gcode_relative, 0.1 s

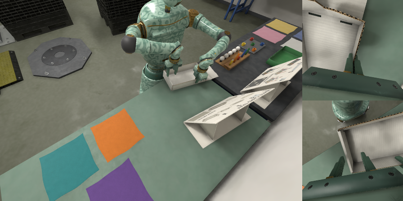R 416 -105 100, -1 0 -100, 12 99 0, 50. L 520 64 38, -5 1 -100, 99 -12 -6, 2. Base. Camera 1005 -571 818, -51 26 -82, 45 89 0

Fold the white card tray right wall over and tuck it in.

T1 G91 G1 X1.9 Y-0.3 Z0.0 A0.0 B0.0 C0.5 S54.3
T2 G91 G1 X1.5 Y-1.7 Z-0.2 A0.0 B-0.1 C0.5 S0.0
